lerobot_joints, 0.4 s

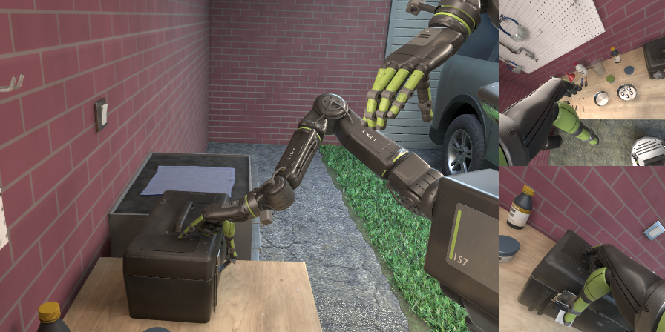R joints -32 125 14 116 34 -53 110, 531 -416 168, 35 -18 -92, 81 -43 39, 85, tips 14 -28 115, 22 107 124, 6 36 72, -10 34 63, -21 38 54. L joints 156 7 -93 64 116 -103 59, 360 -13 559, 0 0 -100, -100 0 0, 96, tips 15 12 123, 21 -106 124, 4 -106 125, -13 -107 122, -28 -104 102. Torso joints 433. Camera 868 496 701, -42 -85 -32, -90 43 3
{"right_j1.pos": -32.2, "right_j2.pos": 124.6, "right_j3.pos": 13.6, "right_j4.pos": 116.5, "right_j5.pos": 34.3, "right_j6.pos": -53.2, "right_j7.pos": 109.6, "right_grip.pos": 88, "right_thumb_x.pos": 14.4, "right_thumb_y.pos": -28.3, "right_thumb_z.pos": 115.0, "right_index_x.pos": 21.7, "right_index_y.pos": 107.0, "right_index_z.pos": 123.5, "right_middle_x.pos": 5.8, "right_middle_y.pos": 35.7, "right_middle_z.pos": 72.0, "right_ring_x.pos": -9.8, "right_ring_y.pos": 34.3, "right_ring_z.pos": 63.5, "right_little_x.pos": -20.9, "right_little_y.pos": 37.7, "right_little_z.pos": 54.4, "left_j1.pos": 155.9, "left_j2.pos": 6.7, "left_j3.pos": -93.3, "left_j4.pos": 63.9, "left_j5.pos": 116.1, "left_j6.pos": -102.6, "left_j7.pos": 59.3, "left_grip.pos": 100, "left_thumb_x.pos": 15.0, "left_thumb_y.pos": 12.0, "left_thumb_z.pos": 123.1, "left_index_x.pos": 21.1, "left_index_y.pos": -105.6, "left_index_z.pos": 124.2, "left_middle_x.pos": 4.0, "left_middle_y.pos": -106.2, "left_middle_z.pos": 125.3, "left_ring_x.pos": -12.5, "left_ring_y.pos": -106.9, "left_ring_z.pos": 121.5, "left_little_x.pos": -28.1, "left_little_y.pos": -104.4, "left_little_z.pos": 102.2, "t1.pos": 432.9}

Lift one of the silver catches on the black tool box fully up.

{"right_j1.pos": -30.9, "right_j2.pos": 121.8, "right_j3.pos": 13.3, "right_j4.pos": 123.2, "right_j5.pos": 25.5, "right_j6.pos": -61.5, "right_j7.pos": 114.0, "right_grip.pos": 77, "right_thumb_x.pos": 16.2, "right_thumb_y.pos": -22.2, "right_thumb_z.pos": 118.9, "right_index_x.pos": 21.4, "right_index_y.pos": 96.5, "right_index_z.pos": 126.6, "right_middle_x.pos": 5.8, "right_middle_y.pos": 35.3, "right_middle_z.pos": 71.5, "right_ring_x.pos": -9.0, "right_ring_y.pos": 34.1, "right_ring_z.pos": 63.9, "right_little_x.pos": -20.5, "right_little_y.pos": 37.3, "right_little_z.pos": 54.5, "left_j1.pos": 155.9, "left_j2.pos": 6.9, "left_j3.pos": -93.3, "left_j4.pos": 64.0, "left_j5.pos": 116.1, "left_j6.pos": -102.6, "left_j7.pos": 59.3, "left_grip.pos": 100, "left_thumb_x.pos": 15.0, "left_thumb_y.pos": 12.0, "left_thumb_z.pos": 123.1, "left_index_x.pos": 21.1, "left_index_y.pos": -105.6, "left_index_z.pos": 124.2, "left_middle_x.pos": 4.0, "left_middle_y.pos": -106.2, "left_middle_z.pos": 125.3, "left_ring_x.pos": -12.5, "left_ring_y.pos": -106.9, "left_ring_z.pos": 121.5, "left_little_x.pos": -28.1, "left_little_y.pos": -104.4, "left_little_z.pos": 102.2, "t1.pos": 432.9}
